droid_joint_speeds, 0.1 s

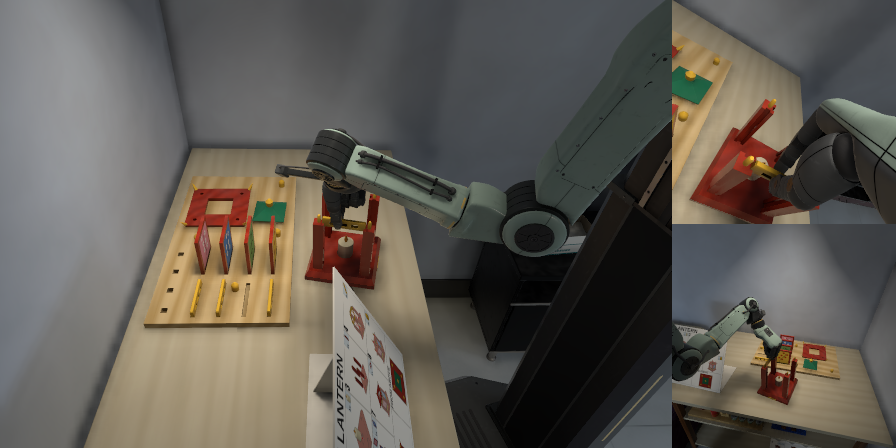R joints 32 8 97 -37 -105 82, 392 -332 186, -1 4 -100, -56 -83 -3, 0, tips 19 42 149, 22 65 151, 8 53 78, -14 51 69. Torso joints 828. Base. Camera 648 402 846, -24 -71 -66, -96 29 3

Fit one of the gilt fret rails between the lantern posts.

[0.00, -0.03, -0.37, 0.05, 0.32, 0.25, 1.00, 0.000, 0.000, 0.000, 0.000, 0.000, 0.000, 0.000, 0.000, 0.000, 0.000, 0.000, 0.000, 0.000, 0.000, 0.000, 0.00]
